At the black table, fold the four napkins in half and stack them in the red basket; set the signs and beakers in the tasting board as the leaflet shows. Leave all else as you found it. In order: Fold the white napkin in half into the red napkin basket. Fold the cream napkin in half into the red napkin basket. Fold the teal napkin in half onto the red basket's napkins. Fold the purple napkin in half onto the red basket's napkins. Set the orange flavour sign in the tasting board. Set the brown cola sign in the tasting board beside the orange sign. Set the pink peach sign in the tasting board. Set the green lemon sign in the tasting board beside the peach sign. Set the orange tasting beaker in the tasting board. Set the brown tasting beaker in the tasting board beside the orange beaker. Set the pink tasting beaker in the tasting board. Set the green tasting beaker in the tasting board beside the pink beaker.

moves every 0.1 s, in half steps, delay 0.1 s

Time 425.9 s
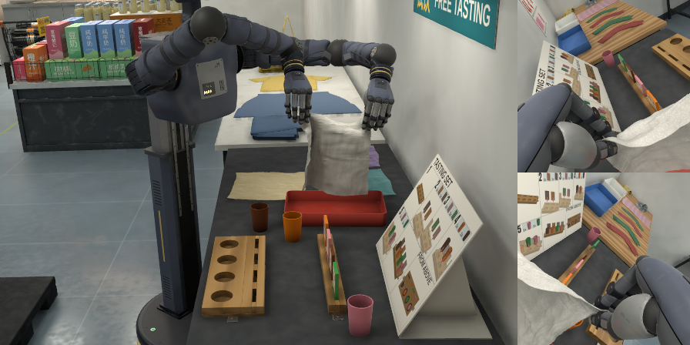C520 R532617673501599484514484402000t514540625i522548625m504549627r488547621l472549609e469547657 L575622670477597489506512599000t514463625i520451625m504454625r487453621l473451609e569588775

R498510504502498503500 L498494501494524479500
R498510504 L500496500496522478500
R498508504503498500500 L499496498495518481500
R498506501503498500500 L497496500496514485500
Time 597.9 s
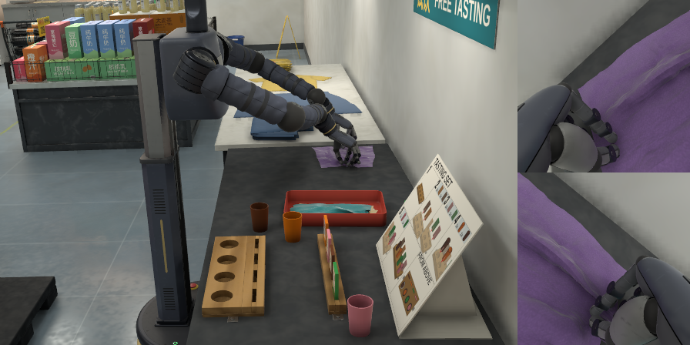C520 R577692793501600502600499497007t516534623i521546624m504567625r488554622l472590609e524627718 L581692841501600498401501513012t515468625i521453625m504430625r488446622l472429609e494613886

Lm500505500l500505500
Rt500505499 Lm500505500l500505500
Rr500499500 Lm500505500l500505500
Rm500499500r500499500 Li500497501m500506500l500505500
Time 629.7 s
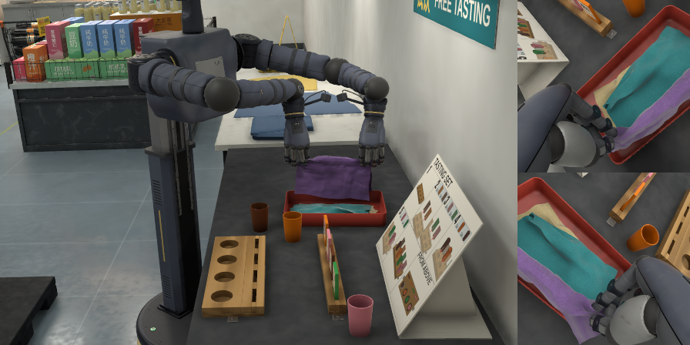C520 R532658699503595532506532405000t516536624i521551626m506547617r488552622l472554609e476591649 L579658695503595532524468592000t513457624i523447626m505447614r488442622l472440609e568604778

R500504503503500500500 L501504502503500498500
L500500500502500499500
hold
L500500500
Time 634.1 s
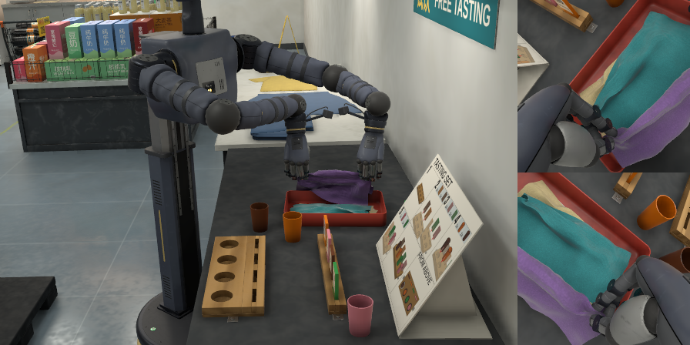C520 R533671703508593536495537407000t516536624i521551626m506547617r488552622l472554609e475607652 L579668692507593536535464586000t513457624i523447626m505447614r488442622l472440609e565609770

R498508478500496500500 L499516486502496499500
R500508480500496500500 L501514484502496499500
R498508478500496500500 L501514484500496500500
R497508480500496500500 L499514486500496500500
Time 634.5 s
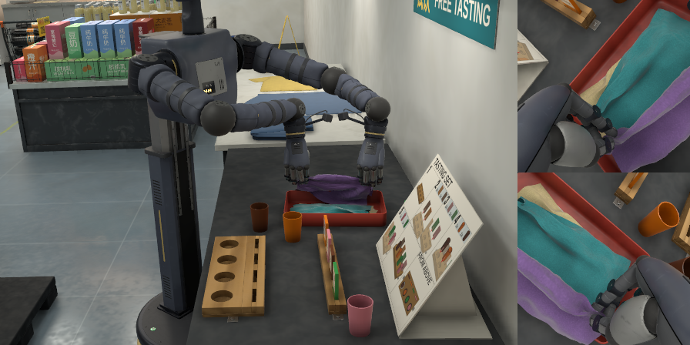C520 R532672698507593537499537407000t516536624i521551626m506547617r488552622l472554609e472607649 L579671689507593537533463587000t513457624i523447626m505447614r488442622l472440609e563610766

R497510480500496500500 L499514486499496498500
R497510480500496500500 L499514486499496498500
R498510478500496500500e489496489 L500514487500496500500
R498510478500496500500e489496489 L499514486500496500500
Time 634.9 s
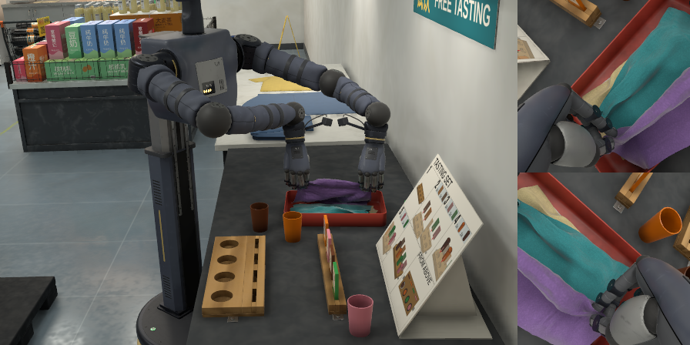C520 R532675694506593537502537407000t516536624i521551626m506547617r488552622l472554609e469608646 L578675686506593537530463588000t513457624i523447626m505447614r488442622l472440609e562611763

R498510481e490498490 L499514486
R498512481500498500500 L499514486500498500500
R500510480500496500500 L499514486500496500500
R497512480 L499514486
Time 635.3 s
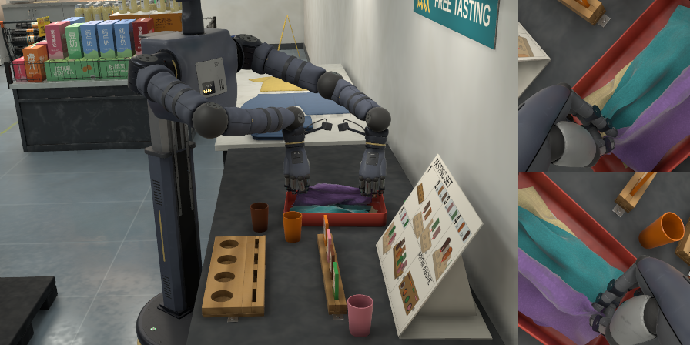C520 R531677689505593537504537407000t516536624i521551626m506547617r488552622l472554609e467607645 L578678683505593537528463589000t513457624i523447626m505447614r488442622l472440609e560613759

R497512480500496500500 L499514486500498500500
R498510484 L499512486500498500500
R499508486 L499508488
R500506490 L499506493499498498500
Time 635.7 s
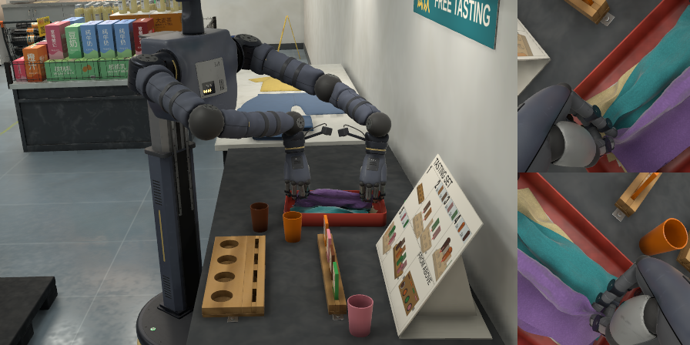C520 R531679685504593538506537407000t516536624i521551626m506547617r488552622l472554609e465608643 L578681680504593537526463589000t513457624i523447626m505447614r488442622l472440609e557614755

R498504494500498500500 L501504494
R499502498
hold
hold
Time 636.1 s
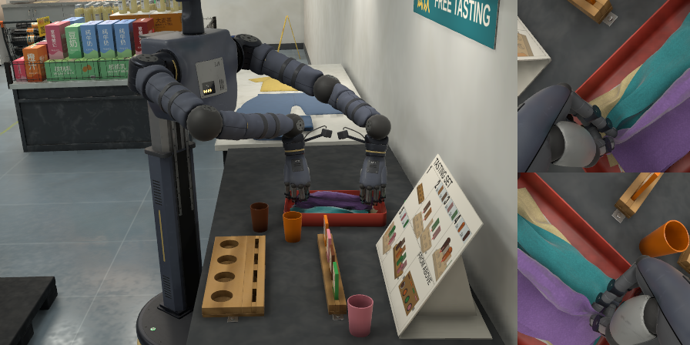C520 R531680684503593538507537408000t516536624i521551626m506547617r488552622l472554609e464608642 L578682679504593537525463590000t513457624i523447626m505447614r488442622l472440609e556614754

R500500500 L500500500
R499500498 L500502500
R499502496500502500500 L500504497
R499504493 L499506493
R499506493 L500506490
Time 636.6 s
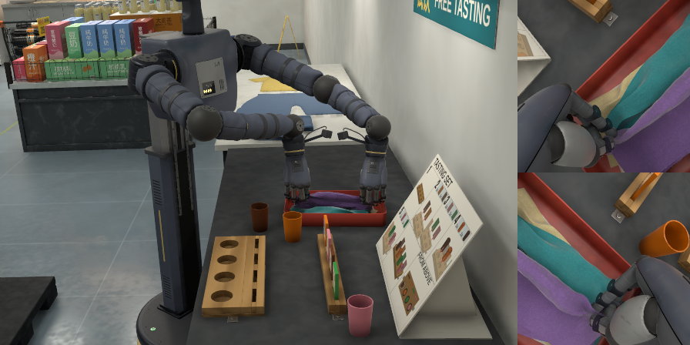C520 R531681683504593538506537407000t516536624i521551626m506547617r488552622l472554609e464608642 L578682678504593537525463590000t513457624i523447626m505447614r488442622l472440609e556614753

R498504491 L501506492502500499500
R498504491 L501504492
R498504491 L501504492
R497504492 L501504492
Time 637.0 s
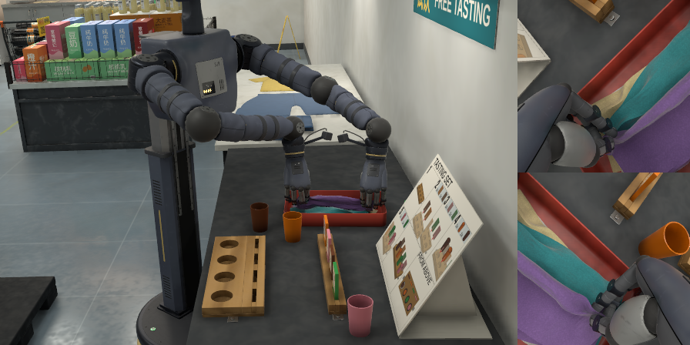C520 R531682681504593538506537407000t516536624i521551626m506547617r488552622l472554609e463609642 L578684676504593538525463589000t513457624i523447626m505447614r488442622l472440609e554614750

R497504492 L500504490
R498504491 L501504492
R498504491 L499502493
R498502494 L499502493
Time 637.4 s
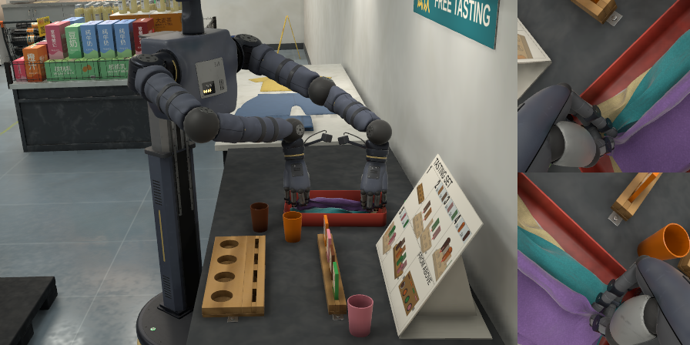C520 R530683679504593538506537407000t516536624i521551626m506547617r488552622l472554609e462609641 L578685674504593538525463589000t513457624i523447626m505447614r488442622l472440609e552614747

R498500497
hold
hold
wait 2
R501498502487498500500t499492501i500510500m498518509r500509499l500511500 L501500494490498503500t502515500i498491498m499487512r500493500l501494500
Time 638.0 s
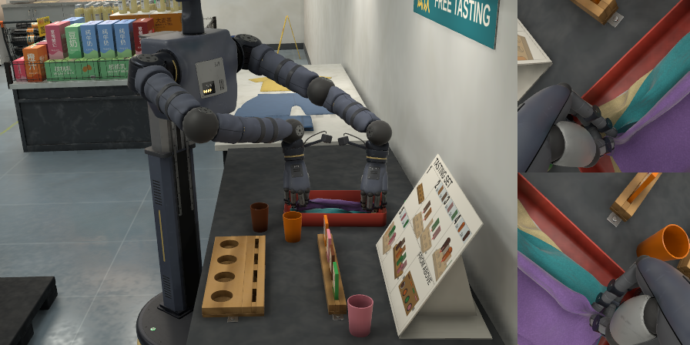C520 R530683679504593538506537407000t516536624i521551626m506547617r488552622l472554609e461609641 L578685674504593538525463589000t513457624i523447626m505447614r488442622l472440609e551614745

R501494504476496501500t499483500i500524498m497525509r500515500l500517500 L500500490478498504500t502526499i498480498m498477513r500487500l500489500
R501494504471498502500t499481500i500526497m496527508r500512500 L502500493471498502500t503528499i497478498m498474512r500488500l500488500e527516555
R503494500470500503500t500490500i500515499m498512501r500509500l501509500 L500498497470500503500t500512500i499487500m500491502
R502496499468500502500t500499500i500501501m500501499r500507500l501504500 L497496500467500503500t499500501i500498501m500500499
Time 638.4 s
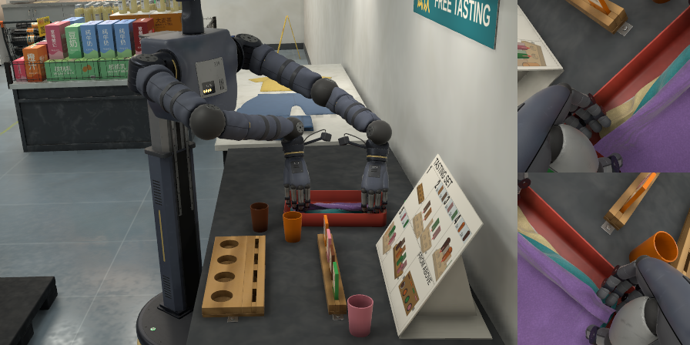C520 R530682678502598522507522403038t515521624i521574623m503573626r487566622l472570609e466608644 L578685672502597523524478594041t516482623i520427624m503425628r488430622l472428609e554616752

R502496499467498503500t500503500m501497499r500505500e540488532 L496496498467500503500t499495501i501503501m501504497
R502494499464498503500l500501500 L496494498467500503500m500503498
R504492499464500503500 L497492500464502503500
R502494499464500503500 L498494501462502504500m500501500
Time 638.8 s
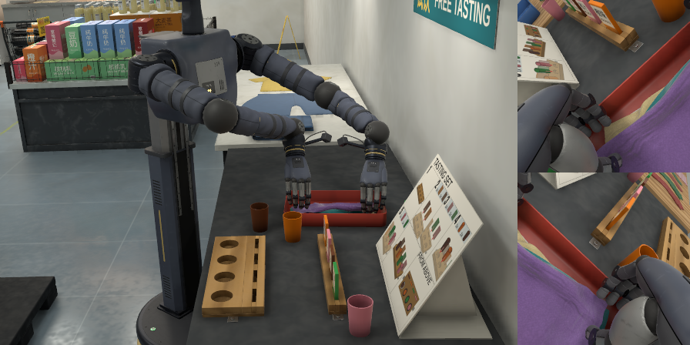C520 R530681677500600497508497400035t515522624i521572625m504572625r487572622l473573609e474606650 L577684670500600498525502597035t515478624i521429625m504428625r488429622l472427609e558622765

R500494497462500504500 L497496500462500504500
R502496496462500504500 L496496495464500503500
R502496496464498503500 L498496494464500503500
R500498497471498502500i500499500e513522530 L499498496470500500500
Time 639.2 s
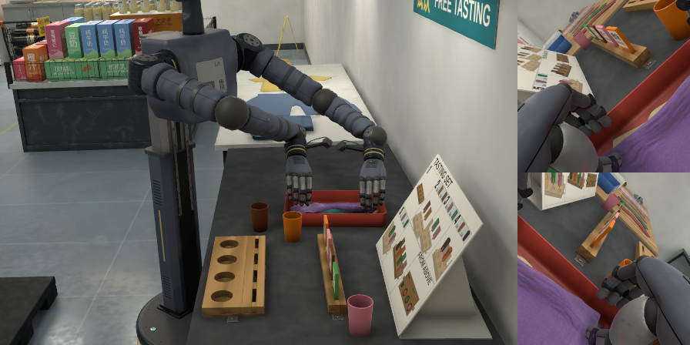C520 R531680675497595470509470405034t515523624i521572625m504571625r487572622l473573609e481606659 L576682669497596471525529592034t515478624i521429625m504429625r488428622l472427609e557630775

R501498494478500502500 L498500497478500502500
R500500490486500501500 L497500492486500501500e490512500
R500502490493500501500 L496502488493502501500e494504492
R500504487496500501500 L496502485496502501500e495502486
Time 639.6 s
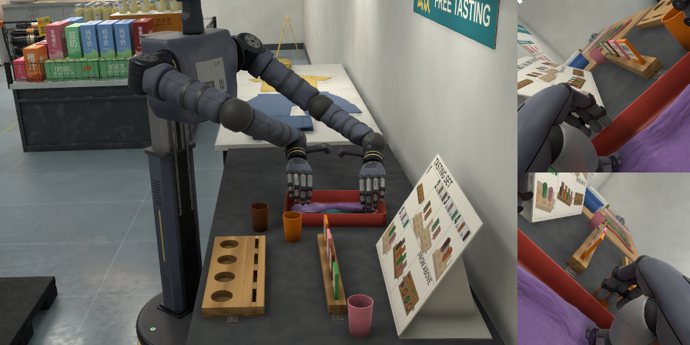C520 R531679673496590456510457410034t515523624i521571625m504571625r487572622l473573609e484609664 L576682667496590457525543587034t515478624i521429625m504429625r488428622l472427609e553636778

R501504484 L495502484497500500500
R501500484 L496502485
R499500488 L499500488
R498496491 L498496491
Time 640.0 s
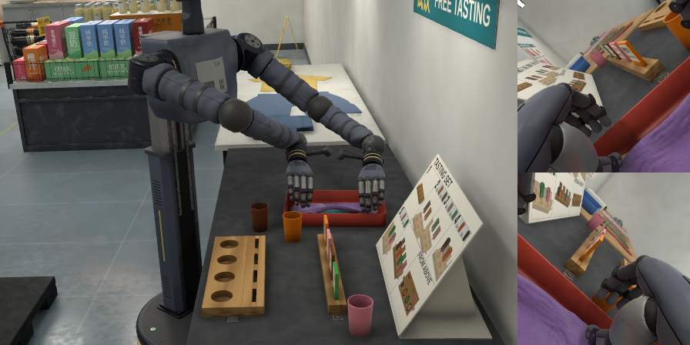C520 R531680670496589455510455411034t515523624i521571625m504571625r487572622l473573609e483609664 L575683664496589456525544586034t515478624i521429625m504429625r488428622l472427609e552636775

R499490493503500500500 L499490493503500500500
R501484494507500499500 L499484496506500501500
R500478497509500498500 L499478496509500498500
R499474498509500498500 L500474497510500500500
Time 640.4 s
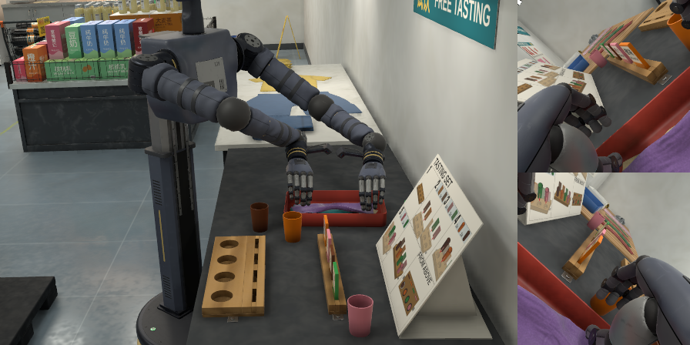C520 R531678669496591458510458410034t515523624i521571625m504571625r487572622l473573609e482608661 L575680663496591458525542587034t515478624i521429625m504429625r488428622l472427609e553635774

R498474501510500500500 L500472500512500499500
R498470504513500500500 L502470506513500500500
R499464508514500499500 L503466510514500499500
R499458511516500498500 L503460513516500498500
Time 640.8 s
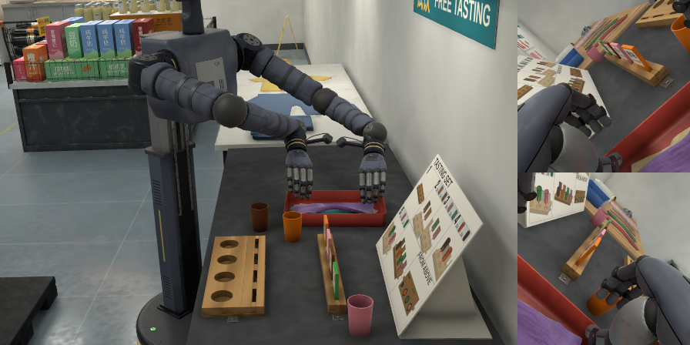C520 R531671670497594466509466406034t515523624i521571625m504571625r487572622l473573609e480604657 L576674663496594466525533591034t515478624i521429625m504429625r488428622l472427609e557629773

R499456516517500499500e494462482 L503454513517500499500
R496452518520500500500e499446486 L505450516520500500500
R497452520519500498500e497446487 L505452519519500498500e523452500
R498470514512500499500e495470491 L504470515512500499500
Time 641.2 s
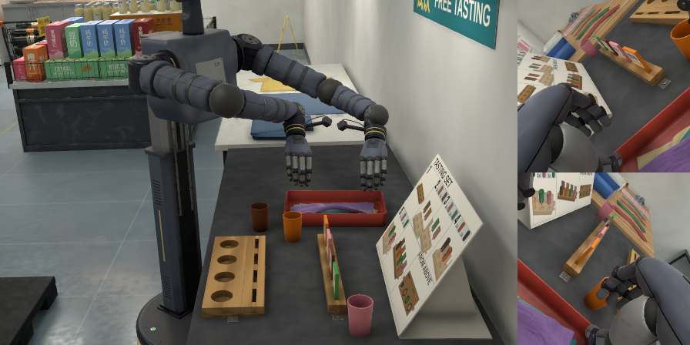C520 R530662674498598478509479403034t515523624i521571625m504571625r487572622l473573609e479596653 L577665667498598479526521594034t515478624i521429625m504429625r488428622l472427609e561621774

Re498490497 L501488504
R500500500
hold
hold
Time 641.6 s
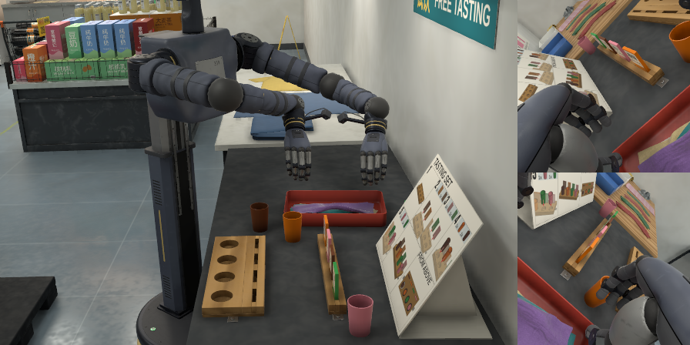C520 R531659675499598482509482402034t515523624i521571625m504571625r487572622l473573609e478592652 L577662668498598483526517595034t515478624i521429625m504429625r488428622l472427609e563616774

hold
R498500501
L499498498
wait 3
R500500500501498502500t500498500i500502500m500502500r500502500l500502500 L499498508
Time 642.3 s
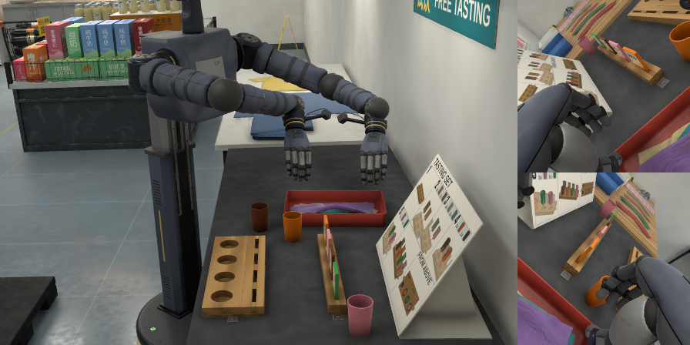C520 R530659675499598482509482402034t515523624i521571625m504571625r487572622l473573609e478592652 L577662668498598482526517595034t515478624i521429625m504429625r488428622l472427609e563617774

R500498500503496500500 L499494518503502500500
R500494500502494499500l500502500 L497490535503504500500
R501492502500490500500 L495486549502504499500
R501490502501486502500 L493484563503504500500
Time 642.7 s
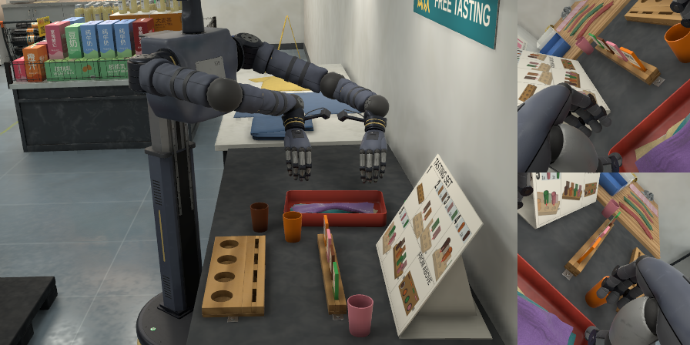C520 R531659675499598483512483402037t515521624i521572625m504573625r487573622l472575609e477592651 L577661672498599484527516595034t515478624i521429625m504429625r488428622l472427609e564616777

R504488502501484502500 L491480570503506500500
R506490501503484500500 L491480573504506499500
R504490502504482502500 L491480573504506499500
R507490502504482502500 L489480571504506499500
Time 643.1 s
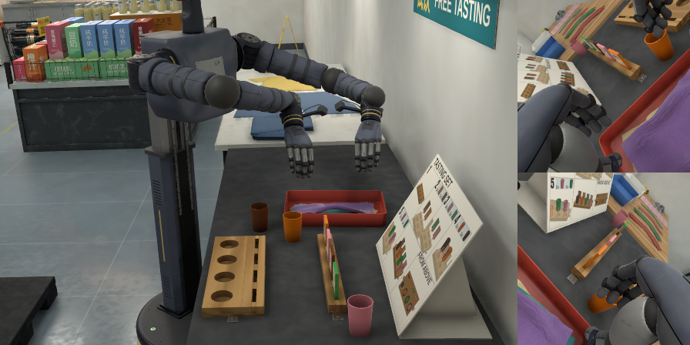C520 R531657675500599483521484404038t515521624i521573625m504573625r487574622l472575609e476589649 L575657684498599485530515594034t515478624i521429625m504429625r488428622l472427609e566615791

R510490503503482500500 L486482574506506501500
R511492504503480500500e492482493 L485486572506506501500e501492537
R512494506504478502500 L485488572503508500500e496480564
R512494506502476503500 L483488573503508500500e493476569
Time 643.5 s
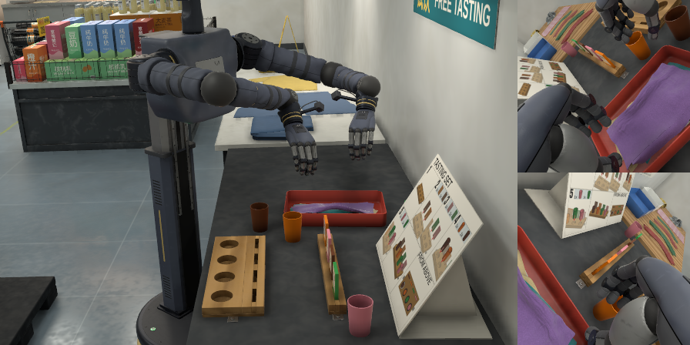C520 R533655676501599486536487408038t515521624i521573625m504573625r487574622l472575609e474586647 L573653702499599489535511593034t515478624i521429625m504429625r488428622l472427609e566612805

R512494506504476502500 L485490575504506499500
R515496506504474502500 L481496573506506501500
R516500505504474502500 L478498570504508499500
R519500508504474502500 L479500567504508499500
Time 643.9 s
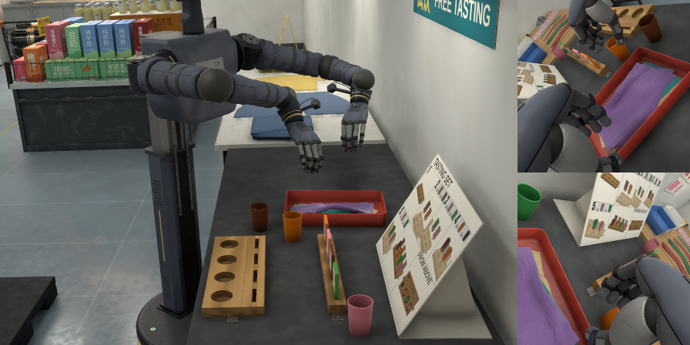C520 R536654677501599489553490416038t515521624i521573625m504573625r487574622l472575609e472584645 L569651718499600492540508591034t515478624i521429625m504429625r488428622l472427609e564608820

R520500510504472502500 L479500564504508499500
R523498513506472501500 L478500560506506501500
R524500514506474501500e495490496 L476498557506506501500
R527500515504474502500 L475500552503506500500e479474544
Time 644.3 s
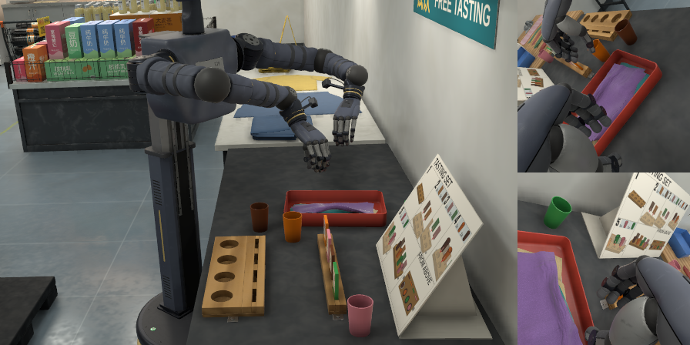C520 R541654680502600493569494428038t515521624i521573625m504573625r487574622l472575609e470583644 L565651732499600495545505589034t515478624i521429625m504429625r488428622l472427609e560604831

R528500516504472502500 L475500550503506500500
R528498516504472502500 L475498547503506500500
R527502515504472502500 L474502545504506499500
R529498515506472501500 L475500542504506499500
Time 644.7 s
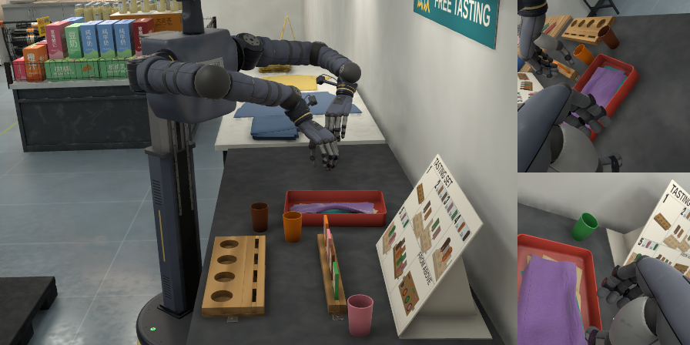C520 R547654683501600496582497443038t515521624i521573625m504573625r487574622l472575609e471582644 L560651744499600497549503587034t515478624i521429625m504429625r488428622l472427609e555598841

R531500517506474501500 L473500541
R528500516503476500500 L476498534503504500500
R523500513503480500500 L479500529503504500500
R515500509503486500500 L486500518
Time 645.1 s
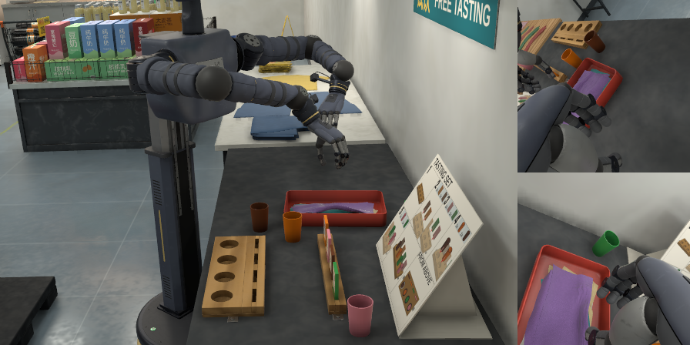C520 R553654686500600499591499458038t515521624i521573625m504573625r487574622l472575609e472583645 L555651751500600499551501586034t515478624i521429625m504429625r488428622l472427609e550593847

R509500505503492500500 L490500510503502500500
R505500504500496500500 L495500504
R503500500500498500500 L498500501500500500500
hold
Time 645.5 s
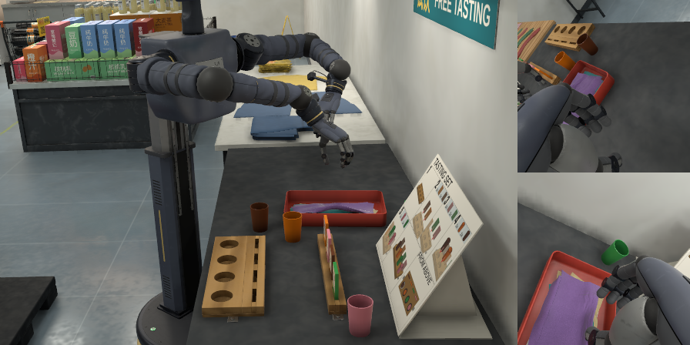C520 R556654688500600501594500467038t515521624i521573625m504573625r487574622l472575609e472583646 L552651755500600501553500585034t515478624i521429625m504429625r488428622l472427609e549592849

R499498498 L500500500
hold
hold
hold
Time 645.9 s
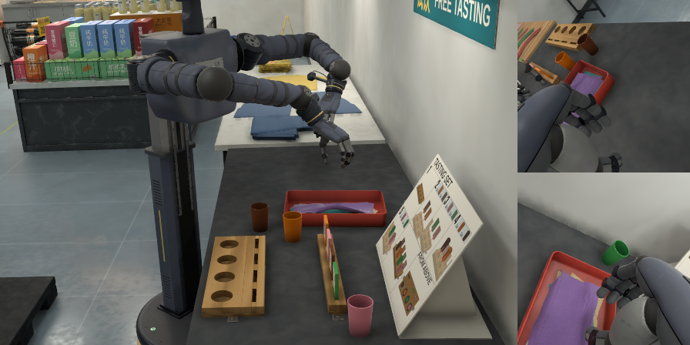C520 R556654688500600501595500468038t515521624i521573625m504573625r487574622l472575609e472583645 L552651755500600500553500585034t515478624i521429625m504429625r488428622l472427609e549592849

L503500500
hold
R497500500 L500500500
hold
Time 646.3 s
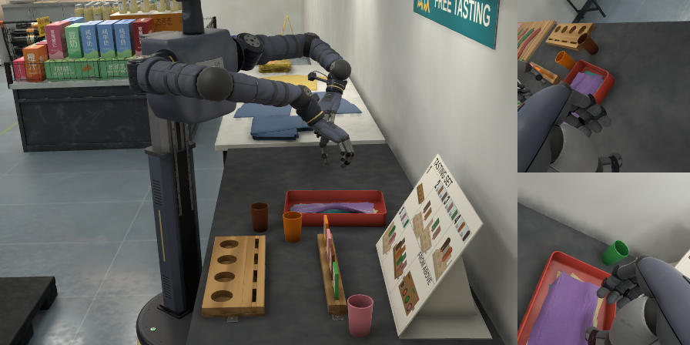C520 R556654688500600501595500468038t515521624i521573625m504573625r487574622l472575609e472583645 L553651755500600500553500585034t515478624i521429625m504429625r488428622l472427609e549592849

hold
B500500497
B500500488
B500500474
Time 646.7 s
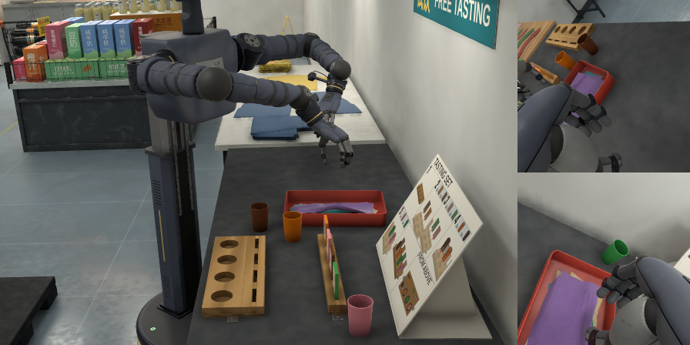C520 R555654687500600500594500467038t515521624i521573625m504573625r487574622l472575609e472583645 L552651755500600500553500585034t515478624i521429625m504429625r488428622l472427609e549592849

R499500496 B500500461
L498498494 B500500449
B500500440
B500500432
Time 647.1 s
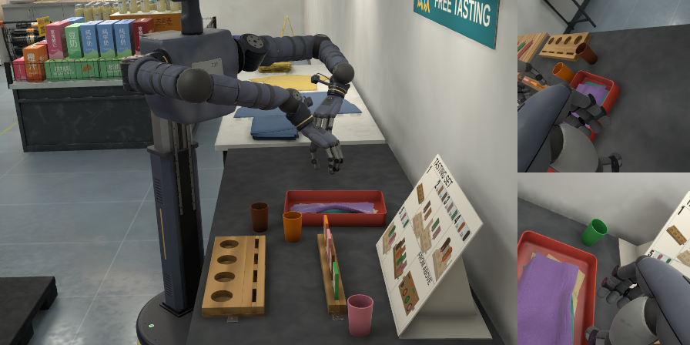C520 R545654673500600500590500456038t515521624i521573625m504573625r487574622l472575609e459583642 L551651740500600500563500577034t515478624i521429625m504429625r488428622l472427609e558592837

R497498500 B500500427
B500500424
R499498498500502500500 L499500498 B500500424
R499500498 B500500425
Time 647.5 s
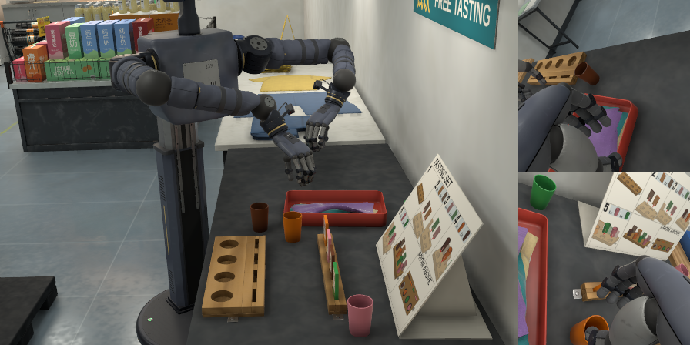C520 R526654654500600501580500439038t515521624i521573625m504573625r487574622l472575609e433583641 L545651719500600500577500564034t515478624i521429625m504429625r488428622l472427609e571592810

B500500429
B500500436
R500500503 B500500445
L500500503 B500500456
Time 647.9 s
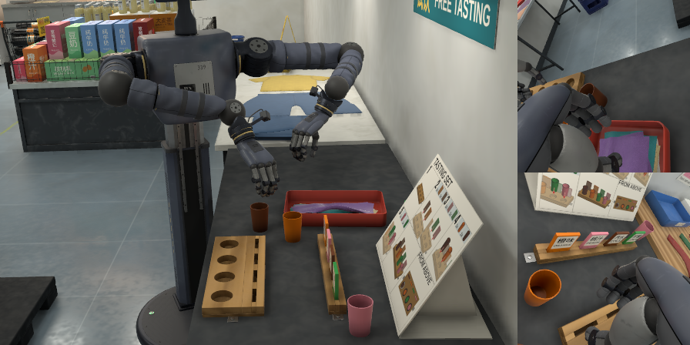C520 R499654637500600501563500422038t515521624i521573625m504573625r487574622l472575609e408583645 L532651696500600501590500544034t515478624i521429625m504429625r488428622l472427609e579592781

R502500503 B500500468
L502500503 B500500481
R504498502500498500500
L502500503 B500500498
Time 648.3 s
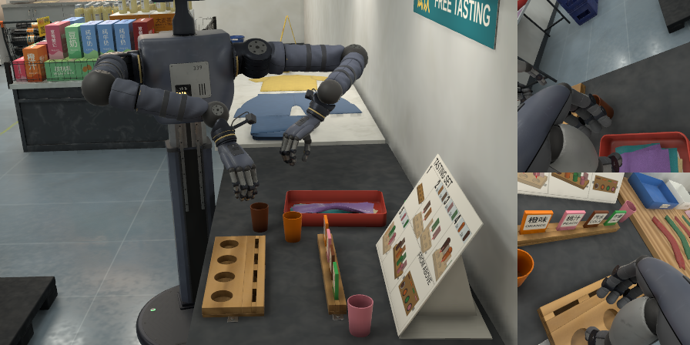C520 R488654633500600501556500417038t515521624i521573625m504573625r487574622l472575609e396583648 L526651688500600501593500536034t515478624i521429625m504429625r488428622l472427609e580592766

B500500498
B500500496
B500500495
B500500493
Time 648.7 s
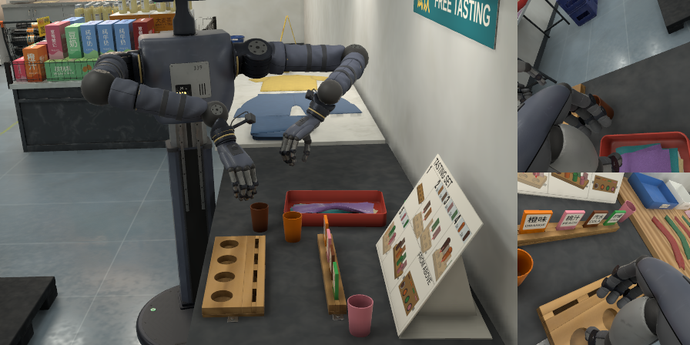C520 R488654632500600501556500417038t515521624i521573625m504573625r487574622l472575609e396583649 L526651688500600500593500536034t515478624i521429625m504429625r488428622l472427609e580592766

R500500500 B500500491
B500500489
B500500489
B500500488
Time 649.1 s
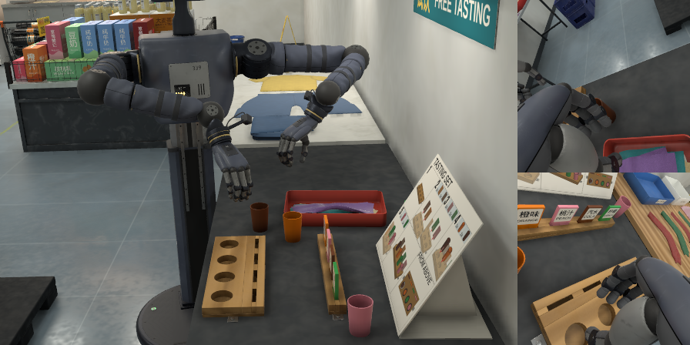C520 R484654631500600501554500416038t515521624i521573625m504573625r487574622l472575609e393583650 L524651686500600500594500533034t515478624i521429625m504429625r488428622l472427609e580592762

B500500487
B500500485
B500500484
B500500484
